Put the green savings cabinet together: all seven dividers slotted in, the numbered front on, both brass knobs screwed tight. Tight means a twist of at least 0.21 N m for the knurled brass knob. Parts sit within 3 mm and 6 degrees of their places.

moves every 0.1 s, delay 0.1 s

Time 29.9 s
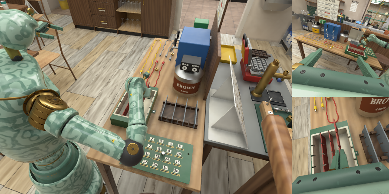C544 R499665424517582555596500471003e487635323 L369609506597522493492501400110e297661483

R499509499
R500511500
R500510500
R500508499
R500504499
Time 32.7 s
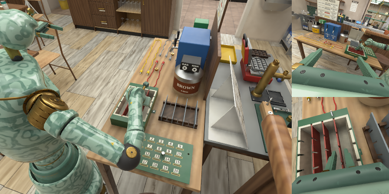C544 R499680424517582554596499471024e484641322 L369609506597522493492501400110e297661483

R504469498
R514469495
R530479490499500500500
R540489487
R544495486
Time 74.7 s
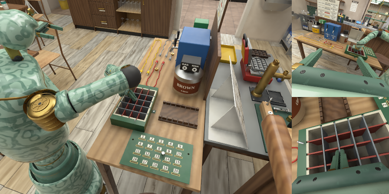C544 R487680432556581483471500404003e485600385 L369609507597522493492501400110e297661483

hold
hold
hold
R499498499
R499491499
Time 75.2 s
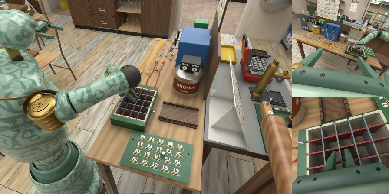C544 R487681432556581483471500404026e485600385 L369609507597522493492501400110e297661483

R500482499
R502472494501500501500
R505466487502498502500
R511473474502493504500
R517485462501487507500
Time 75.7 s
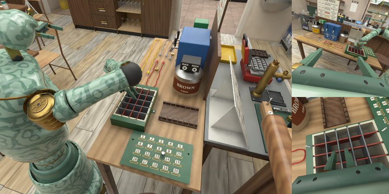C544 R488669429555582485473501404026e487592378 L369609507597522492492501400110e297661483

R520492456499480508500
R520494454497475507500
R519495454497473506500
R519495454497472506500
R519495455498471505500
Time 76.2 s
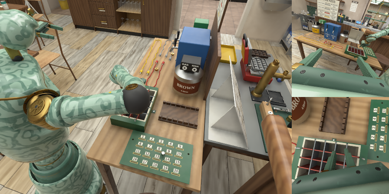C544 R498664406545589503512498401026e492590338 L369609507597522492492501400110e297661483

R518495455498471503500e476533420
R518494454499471502500e467542426
R519494454500471501500
R520494454501470499500
R519494454501470498500e460533460
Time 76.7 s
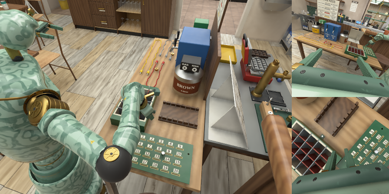C544 R508661381532592524562498422026e477609297 L369609506597522492492501400110e297661483

R519494454501471497500e463525470
R519494454503472496500
R518496456505477497500
R517501459505483499500
R512513471504490500500
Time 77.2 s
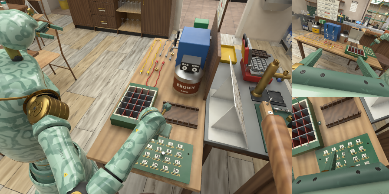C544 R518658356519588542593498463026e458622282 L369609506597522492492501400110e297661483

R507523485503496501500e494507498
R503524494e497508500
R501519498
R500511500
hold
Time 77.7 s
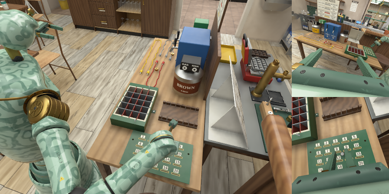C544 R521668347514587548596500471026e454625280 L369609506597522492492501400110e297661483

hold
hold
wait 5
R499506499500500500514
R499513498
R500522498
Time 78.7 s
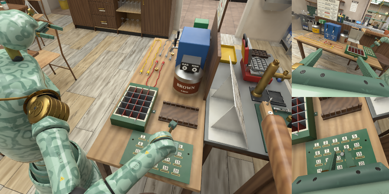C544 R521670348514587548596500471037e454626280 L369609506597522493492501400110e297661483

R500528498500501499500e497506500
R500525499e498508501
R500520499
R500516499
R500512500
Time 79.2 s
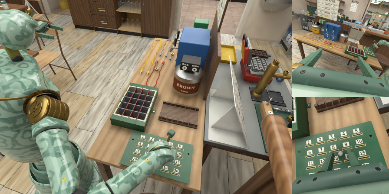C544 R521683347515587548596500471040e453628280 L369609506597522493492501400110e297661483

R500506500
hold
hold
R499500500500500500460
hold
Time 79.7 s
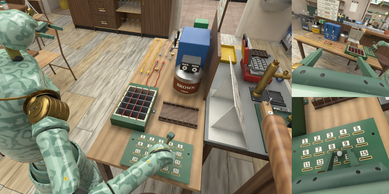C544 R521686347515587548596499471040e453628281 L369609506597522493492501400110e297661483

R500499500
hold
hold
R500494500
R500486499
R499474500
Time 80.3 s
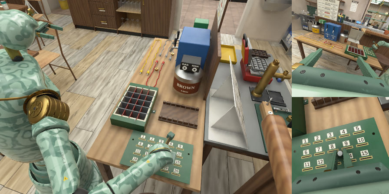C544 R521686347515587548596499471017e453628280 L369609506597522493492501400110e297661483

R499464500e499498499
R499460500
R499459502500501500500
R497465512500506500500
R494474524500511500500
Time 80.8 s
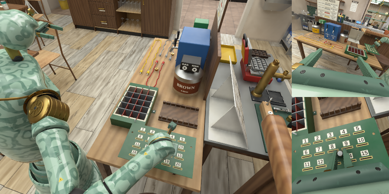C544 R521668347516587547595499470017e453625280 L369609506597522493492501400110e297661483

R492485532500515501500e511498506
R492495535501517501500e514497508
R491500537501519500500e518493511
R490501536500519500500e521488512
R489500535500519500500e525483516
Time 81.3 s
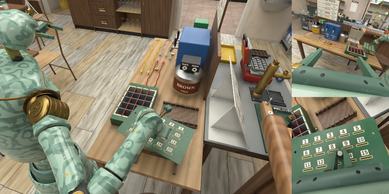C544 R518662364529587540582499443017e460622283 L369609506597522493492501400110e297661483

R487501533501518500500e527479520
R486500532501518500500
R484501530501518501500
R482501529501519501500
R480501527500519500500
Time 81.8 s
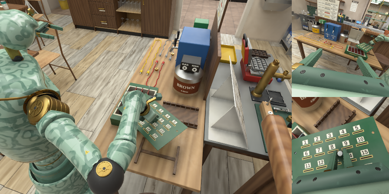C544 R511662382542587528557499418017e476610296 L369609506597522493492501400110e297661483

R478500526500519500500
R477500525501519501500
R475501523501518501500
R473501522501518500500e515480555
R471501519500518500500e510481555
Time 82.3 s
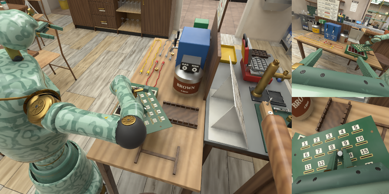C544 R499664397549587511523500403017e490598323 L369609506597522493492501400110e297661483

R468500516500518500500e505487556
R463500512501518501500
R460501508501518501500
R459501502500516500500
R461500498500514500500
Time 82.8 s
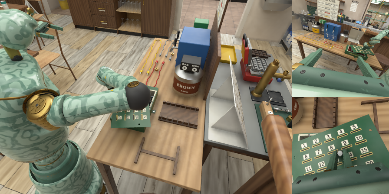C544 R481665405549587494488500401017e493593352 L369609506597522493492501400110e297661482

R472500496500509501500
R483500497500505501500
R492499498
hold
hold
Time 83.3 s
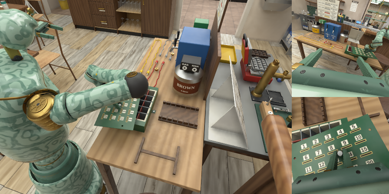C544 R468665404548587486472500404017e492594365 L369609507597522493492501400110e297661483

hold
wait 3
R502499502501501500500
R506500504
R512500509500502500500
R516499513500504499500
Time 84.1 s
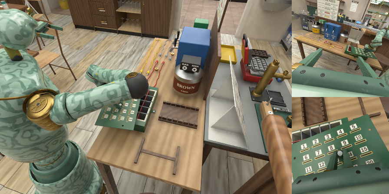C544 R469665405547587486471500404017e492594364 L369609507597522493492501400110e297661483

R519499516501505499500
R520500517501505499500
R521500517500505499500
R521500518500505498500
R519501516501504498500
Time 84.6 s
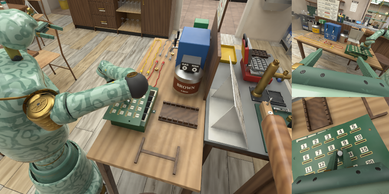C544 R480666413546587481463499407017e491595366 L369609506597522493492501400110e297661483

R516502514501503499500
R510504509501502499500
R503505503
hold
R499499500
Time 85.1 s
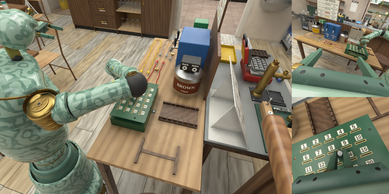C544 R487669419547586479458500409017e491597369 L369609507597522493492501400110e297661483

hold
hold
hold
R500500499500501500500
R501502499
R500504499
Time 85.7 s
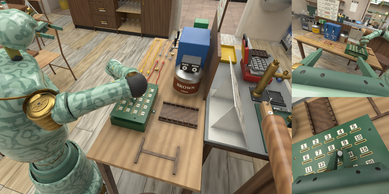C544 R487669419546586478457500410017e491597370 L369609507597522493492501400110e297661483

R499505500
R499507500
R500508499
R500507499
R499505500
